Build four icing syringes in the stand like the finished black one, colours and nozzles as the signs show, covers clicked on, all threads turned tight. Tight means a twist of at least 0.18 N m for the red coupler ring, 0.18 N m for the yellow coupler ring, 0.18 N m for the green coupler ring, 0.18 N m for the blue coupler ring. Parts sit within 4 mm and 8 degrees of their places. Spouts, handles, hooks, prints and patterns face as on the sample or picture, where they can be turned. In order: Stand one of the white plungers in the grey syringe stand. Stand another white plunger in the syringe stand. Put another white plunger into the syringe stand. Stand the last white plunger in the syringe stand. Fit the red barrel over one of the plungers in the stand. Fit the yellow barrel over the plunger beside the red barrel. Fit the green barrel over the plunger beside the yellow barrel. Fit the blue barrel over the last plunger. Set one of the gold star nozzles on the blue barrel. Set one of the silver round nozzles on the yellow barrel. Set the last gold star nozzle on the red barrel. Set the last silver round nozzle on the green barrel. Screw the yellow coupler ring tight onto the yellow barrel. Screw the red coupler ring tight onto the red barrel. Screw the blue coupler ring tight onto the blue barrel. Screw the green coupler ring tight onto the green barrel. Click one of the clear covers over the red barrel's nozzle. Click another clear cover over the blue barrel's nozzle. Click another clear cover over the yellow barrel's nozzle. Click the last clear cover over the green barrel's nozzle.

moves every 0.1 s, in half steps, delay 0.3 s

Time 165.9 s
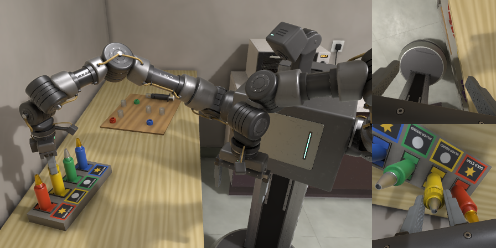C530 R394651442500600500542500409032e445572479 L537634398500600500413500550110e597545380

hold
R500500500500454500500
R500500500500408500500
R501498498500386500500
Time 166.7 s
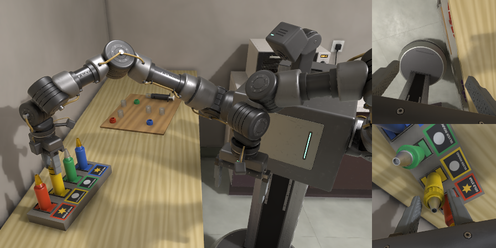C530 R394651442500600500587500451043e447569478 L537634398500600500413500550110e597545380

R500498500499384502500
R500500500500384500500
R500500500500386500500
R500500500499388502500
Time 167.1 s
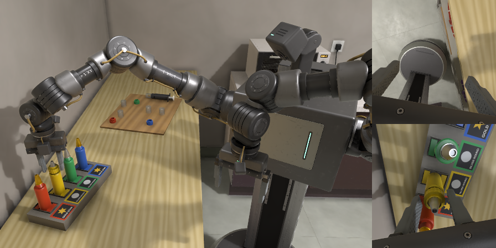C530 R394651442500600500595500531043e449565477 L537634398500600500413500550110e597545380

R502498501499386502500
R502498501500386500500e507492495
R500498500500384500500e501500498
R500500500500386500500e499502502
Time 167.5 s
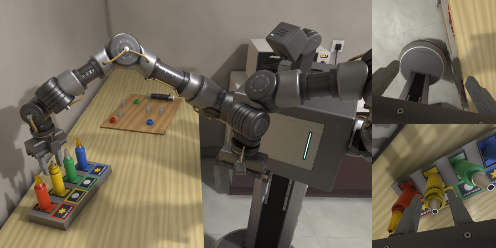C530 R394651442500600500542500591043e452561474 L537634398500600500413500550110e597545380

R500502500500386500500e499500502
R500500500499386502500e500498500
R500498500499386502500e500498500
R500498500500384500500e500502500
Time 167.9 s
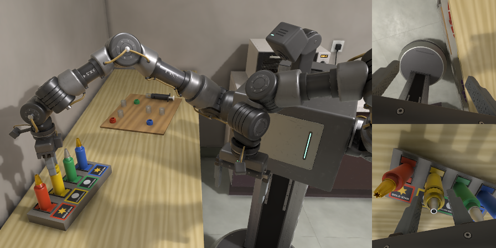C530 R394651442500600500461500592043e453561473 L537634398500600500413500550110e597545380

R501500498500384500500e500502500
R500502500500386500500e501500498
R500500500500386500500e501498498
R502498501500386500500e500498500
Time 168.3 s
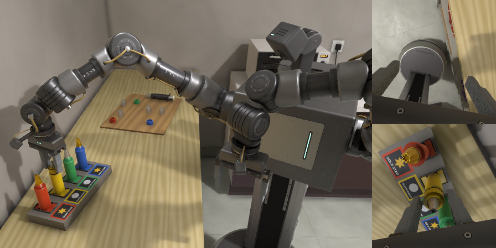C530 R394651442500600500406500534043e453560473 L537634398500600500413500550110e597545380

R502498501500392500500e499500502
R500500500500430500500
hold
R500500500500496500500
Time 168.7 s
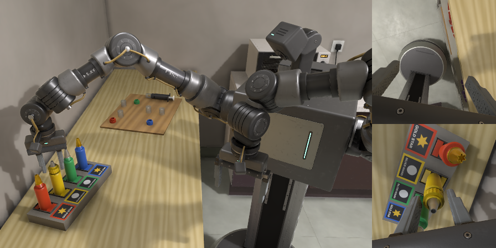C530 R394651442500600500411500455043e453560473 L537634398500600500413500550110e597545380

R500498500500500500460
R502498501500500500460
R502500501500500500460
hold
R500500500500500500468
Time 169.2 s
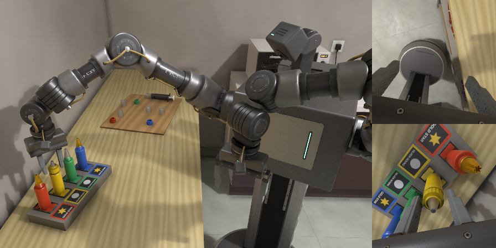C530 R394651442500600500422500437043e453560473 L537634398500600500413500550110e597545380

hold
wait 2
R500500500500546500500
R500500500500592500500
R500500500500614500500
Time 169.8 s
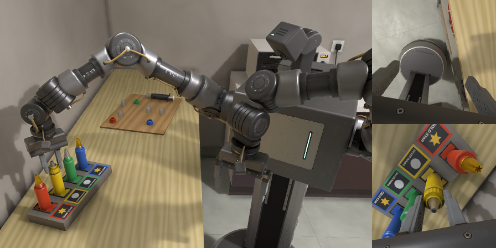C530 R394651442500600500422500437032e453560473 L537634398500600500413500550110e597545380

R501500498500616500500
R501500498500616500500
R501500498500614500500
R500500500500614500500
